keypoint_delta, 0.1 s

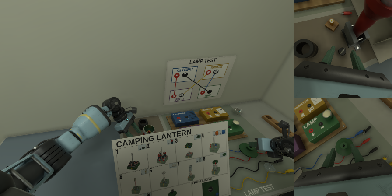R 515 546 385, 11 80 59, 98 -1 -18, 48. L -56 575 465, 55 81 -20, -35 0 -94, 50. Base. Camera 627, 0 58 81, 100 0 0

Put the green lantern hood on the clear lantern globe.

R500500500 L507524497500500501499499501 B500500500
